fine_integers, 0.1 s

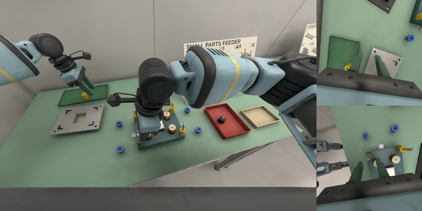R 357 57 1000, -6 24 -97, 97 25 1, 38. L 584 321 993, 6 -24 -97, -97 -25 0, 39. Base. Head 0 49. Camera 179 1 1339, 66 0 -75, 0 -100 0
35727,5678,99978,-17956,-23252,-2326,3776,58381,32092,99308,23530,-18132,2992,3875,0,0,0,-15,8486

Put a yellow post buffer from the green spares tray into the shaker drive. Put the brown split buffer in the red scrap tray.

35405,6875,98534,-17951,-23221,-2385,3776,60755,37163,98580,23599,-18150,3003,3875,12,-15,-1,-9,8487
